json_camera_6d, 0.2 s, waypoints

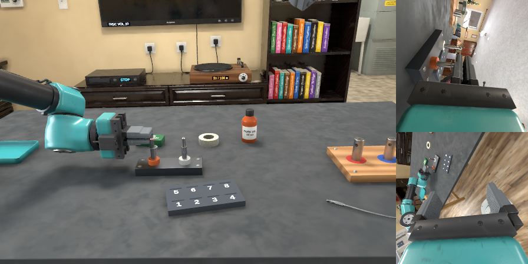R 91 -40 118, 13 42 90, 64 65 -40, 94. L -117 8 715, 100 1 -8, -2 -93 -38, 4. Camera 1155, -3 -93 -38
{"right": {"position": [0.091, -0.040, 0.118], "rotation": [0.756, -0.626, 0.190, 0.642, 0.654, -0.400], "gripper": 0.094}, "left": {"position": [-0.117, 0.008, 0.715], "rotation": [0.073, -0.377, 0.923, -0.024, -0.926, -0.376], "gripper": 0.004}}

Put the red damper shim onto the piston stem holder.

{"right": {"position": [0.091, -0.040, 0.118], "rotation": [0.756, -0.626, 0.190, 0.642, 0.654, -0.400], "gripper": 0.094}, "left": {"position": [-0.117, 0.010, 0.716], "rotation": [0.073, -0.377, 0.923, -0.023, -0.926, -0.377], "gripper": 0.007}}
